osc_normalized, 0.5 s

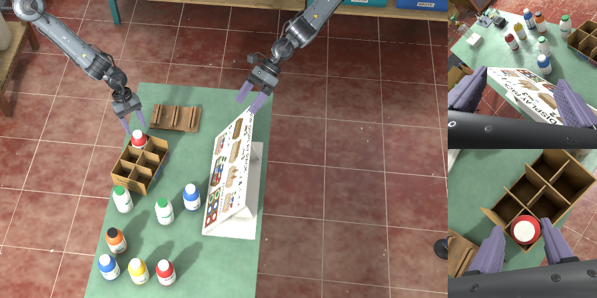R 413 -212 178, 38 22 -90, 50 -86 0, 52. L 511 189 423, 60 -58 -55, -80 -37 -48, 94. Base. Camera 1597 109 1857, -54 0 -84, 3 100 -2

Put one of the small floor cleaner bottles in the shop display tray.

[0.000, 0.000, 0.000, 0.000, 0.000, 0.000, -0.10, 0.000, 0.000, 0.000, 0.000, 0.000, 0.000, -1.00, 0.103, -0.036, 0.168]
